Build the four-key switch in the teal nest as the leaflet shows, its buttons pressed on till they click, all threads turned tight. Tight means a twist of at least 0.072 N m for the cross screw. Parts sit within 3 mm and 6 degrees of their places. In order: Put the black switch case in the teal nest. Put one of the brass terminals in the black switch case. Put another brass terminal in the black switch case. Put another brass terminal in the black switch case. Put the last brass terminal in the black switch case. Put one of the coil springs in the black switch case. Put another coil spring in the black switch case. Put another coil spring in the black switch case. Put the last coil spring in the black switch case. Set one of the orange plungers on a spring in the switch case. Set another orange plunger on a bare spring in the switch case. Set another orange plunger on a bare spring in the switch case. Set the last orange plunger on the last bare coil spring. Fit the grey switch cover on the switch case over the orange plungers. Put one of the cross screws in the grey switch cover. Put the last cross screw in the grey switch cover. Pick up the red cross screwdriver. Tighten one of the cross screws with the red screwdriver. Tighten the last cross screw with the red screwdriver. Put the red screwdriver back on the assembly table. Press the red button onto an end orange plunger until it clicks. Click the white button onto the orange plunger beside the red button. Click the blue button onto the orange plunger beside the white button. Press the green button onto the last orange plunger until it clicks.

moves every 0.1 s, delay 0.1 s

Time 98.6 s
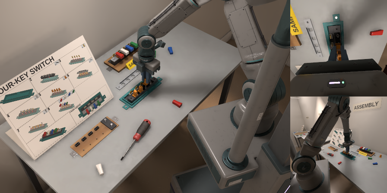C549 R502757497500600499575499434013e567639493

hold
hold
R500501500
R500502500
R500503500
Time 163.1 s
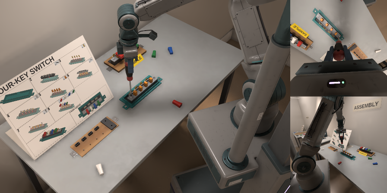C549 R487723480501600499526499403031e568634485

R500500500500440500500
R499500501500440501500
R499500500500439500500e500519525
R500499500500439500500
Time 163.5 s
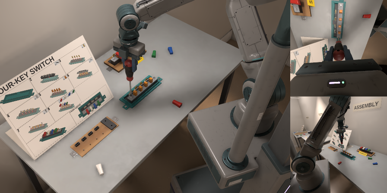C549 R486722480500600500590499457031e569639494

R499500500499439500500
R500500500499439500500
R500500499500439500500e497523522
R500500500500439500500
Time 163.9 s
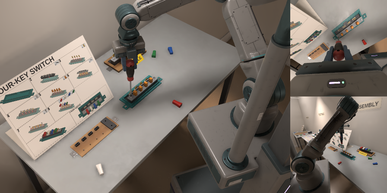C549 R486722480501600499591499541031e568647504

R500500500500439500500
R500500500500440500500e496523517
R500500499500445500500
R500500499499453500500
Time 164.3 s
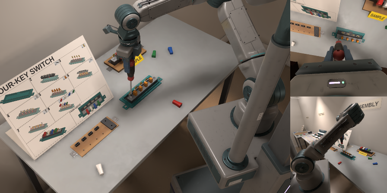C549 R486722480501600500530500596031e567657512

R500500499499471500500
R500500500500488500500
hold
hold
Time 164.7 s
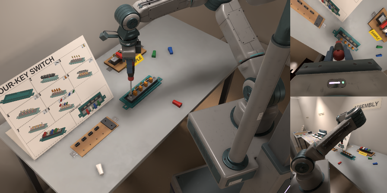C549 R486722480501600500495500600031e566662515

hold
R500501500
R500504500
R501505500500503500500
R501504500500518500500e501497499
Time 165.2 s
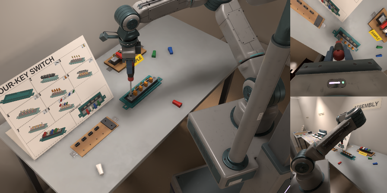C549 R486723480501600500495500600031e566662515

R501503500500537500500e502490494
R500503500500552500500
R500503500500559500500
R500503500500562500500e503478483
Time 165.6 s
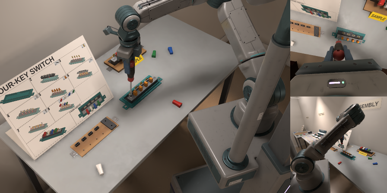C549 R486723480500600500547500588031e567658512

R500503500500562500500
R500503501500562500500
R501503500500563500500
R501503500500563500500e501480479
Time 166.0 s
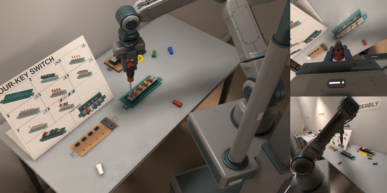C549 R486723480500600499598500521031e568648505

R501503500500563500500
R500503500500563499500
R500503500500563499500
R500503500500563499500e498485477
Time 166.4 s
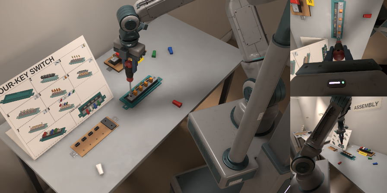C549 R486724480501600499579499438031e569640495

R501503500500563500500
R501503500500563500500
R500503499500562500500
R500503499500562499500e496492481
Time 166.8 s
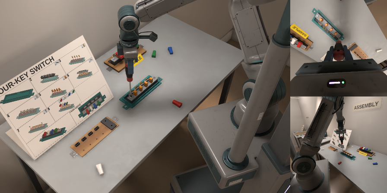C549 R487724480500600499503499400031e568634486

R500503499500563499500
R500503500500563500500
R500503500500563500500
R500503500500563499500
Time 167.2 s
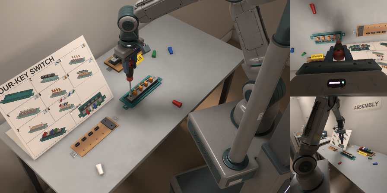C549 R487724480500600499426500433031e567630477

R500503500500563499500
R500503500500563499500e496498488
R500503500500563500500
R500503500500562500500
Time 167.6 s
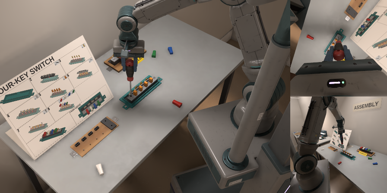C549 R486724480500600499401501515031e565629471

R500503500500562499500
R500503500500563499500
R500503500500562500500
R500503500500558500500
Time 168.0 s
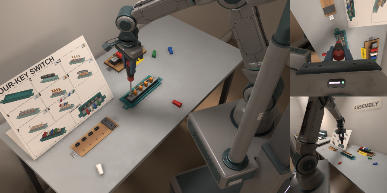C549 R486724480501600499448501585031e563628466

R500502500500549500500
R500499500
R500496500499502500500
R500495500499478500500e503500507
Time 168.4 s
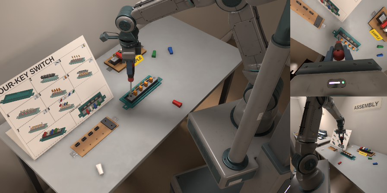C549 R486724480501600499497501600031e563627462

R500497500500461500500e503501510
R501500500500449500500
R501500500500443500500
R501499500500440500500
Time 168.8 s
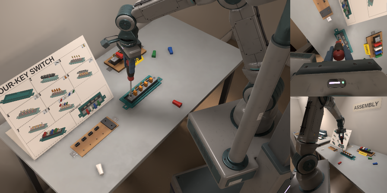C549 R486723480501600499444501583031e564627465

R501499500500439500500
R501500500499439500500
R501500500499439500500e504503516
R501500500500439500500
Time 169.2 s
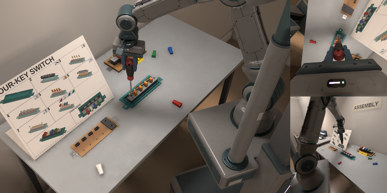C549 R486723480501600499401501511031e565628469

R501500500500439500500
R500500500500439500500
R500500501499440500500
R500500501500440500500e504507520
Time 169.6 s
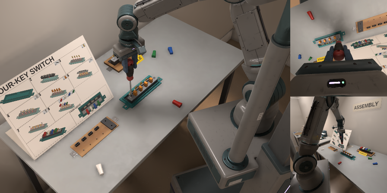C549 R486723480501600499427500432031e566629475

R500499501500439500500
R501500501500439500500
R500500500499439500500
R500500500500439500500
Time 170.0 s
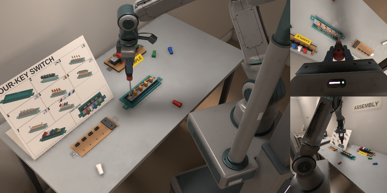C549 R487723480501600499504499400031e568633483

R500499501500439500500e502513524
R500500500500439500500
R500500501499439500500
R500500500499439500500
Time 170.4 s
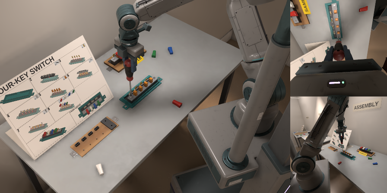C549 R486723480501600500579499438031e569638492

R499500500500440501500e500520524
R500500500500440501500
R500500500500439500500
R500499499500439500500
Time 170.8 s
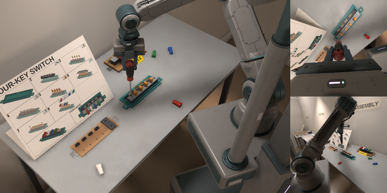C549 R486723480500600500598500519031e569645502

R499500499500439500500e496524521
R500500499499439500500
R500500500499440500500
R500500499500445500500
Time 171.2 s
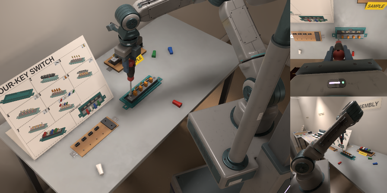C549 R486722480501600499549500587031e567654510

R500500499500452500500e495519512
R500500499500470500500
hold
hold
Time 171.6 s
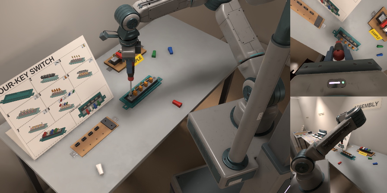C549 R486722480500600500496500600031e566661515

R500500500500500500500
hold
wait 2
R500501500
R500504500
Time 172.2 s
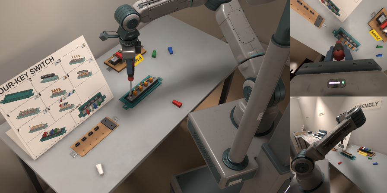C549 R486722480500600500495500600031e566662515

R501505500500503500500
R501504500500519500500
R501503500500537500500
R500503501500551500500e503483489
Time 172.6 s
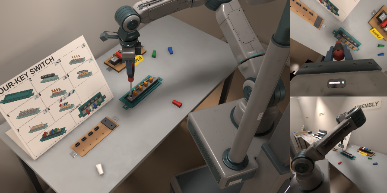C549 R486723480500600499505501600031e566661514

R500503501500558499500
R500503501500562499500
R501503500501563500500e503477481
R501503500501563500500
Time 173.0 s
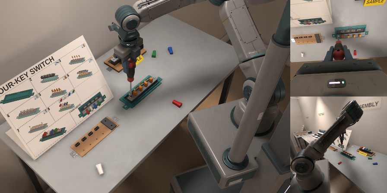C549 R486724480501600499573500568031e568653509

R500503501500562500500
R500503501500563499500
R500503500501563499500
R501503500501563500500e500482476
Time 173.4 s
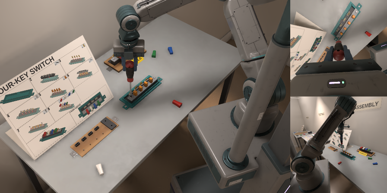C549 R486724480501600499599499488031e568644500

R501503500501562500500
R501503501500562500500
R500503500500563499500
R500503500501563499500
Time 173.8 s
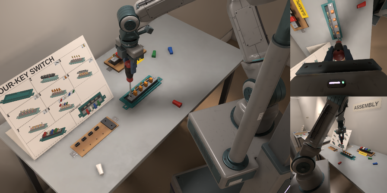C549 R487724480500600499555499416031e568637490

R500503500501563499500e497490479
R501503500501563500500
R501503500500563500500
R500503500500562500500
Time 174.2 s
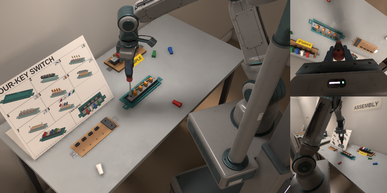C549 R486724480501600499470499404031e567632481

R500503500500562499500
R500503500500563499500
R500503500500563499500e496497487
R500503500500563499500
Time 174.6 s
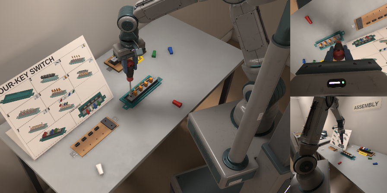C549 R486724480500600499408500461031e566629473

R500503500500563499500
R500503500500563499500
R500503500500562499500
R500503501500562499500
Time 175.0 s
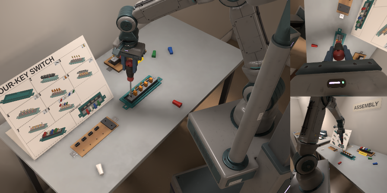C549 R486724480500600499411501546031e564628468

R500503500500562499500
R500503500500558500500
R500502500500549500500e498499494
R500499500
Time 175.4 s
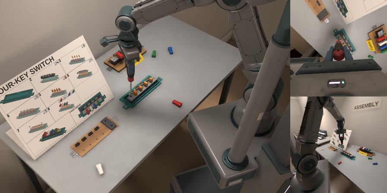C549 R486724480501600499475501597031e563627463

R500496500500502500500
R500495500500477500500
R501497500500460500500
R501500500500447500500
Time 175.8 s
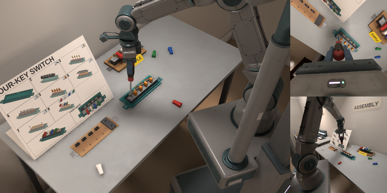C549 R486723480500600499485501599031e563627463

R501500500500441500500
R501499499499438500500
R501499500499437500500
R500500500500437500500e504503516
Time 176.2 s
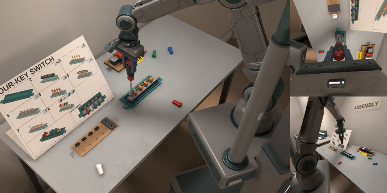C549 R486723480501600499419501558031e564627466

R501500500500437500500
R501500501500437500500
R501500501500437500500
R501499500500437500500
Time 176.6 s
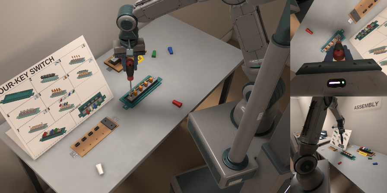C549 R486723480501600499404501473031e566629473

R500500500499437500500
R500500501499437500500e503508521
R500500501500438500500
R501500501500438500500
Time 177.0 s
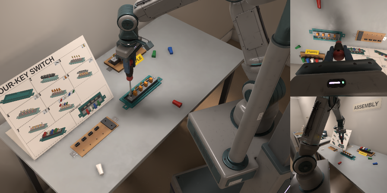C549 R486723480501600499460499408031e567631479

R500500500500437500500e503511522
R500500500500437501500
R500500501499437501500
R500499500500437500500
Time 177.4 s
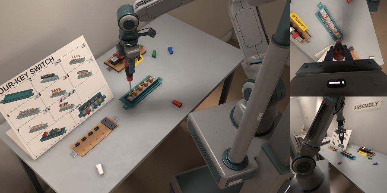C549 R486723480501600500546499411031e568635488

R499500500500438500500e499518526
R499500500500443500500
R500500501500451500500
R500499500500469500500
